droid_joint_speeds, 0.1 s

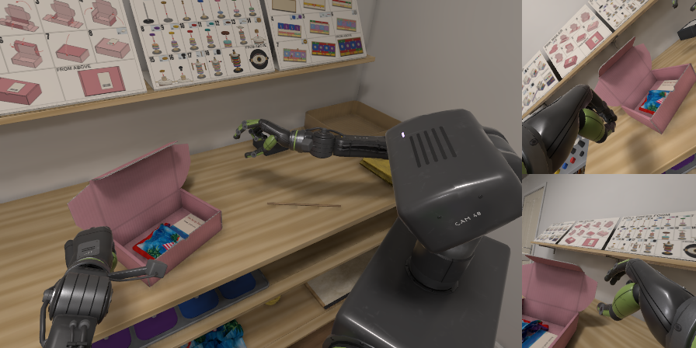R joints 80 76 -78 115 8 -17 106, 560 -243 998, 64 54 -54, 68 -8 72, 45, tips 15 17 124, 24 77 125, 7 77 125, -10 41 66, -21 39 59. L joints 86 70 -76 115 68 -37 27, 531 211 946, 42 -24 -87, -76 44 -48, 0, tips 12 -35 122, 21 -44 123, 4 -49 125, -12 -51 122, -27 -53 109. Torso joints 263. Base. Camera 28 387 1466, 49 -66 -57, -79 -61 2

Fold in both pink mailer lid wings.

[0.00, 0.06, 0.02, 0.08, -0.01, -0.02, 0.02, 0.53, 0.000, 0.000, 0.000, 0.000, 0.000, 0.000, 0.000, 0.000, 0.000, 0.000, 0.000, 0.000, 0.000, 0.000, 0.000, 0.01, 0.05, 0.02, 0.08, -0.02, -0.01, 0.04, 1.00, 0.020, -0.094, -0.075, -0.012, 0.053, -0.039, 0.000, 0.030, -0.015, 0.000, 0.000, 0.000, 0.000, 0.000, 0.000, 0.000, 0.012, 0.000, 0.00]
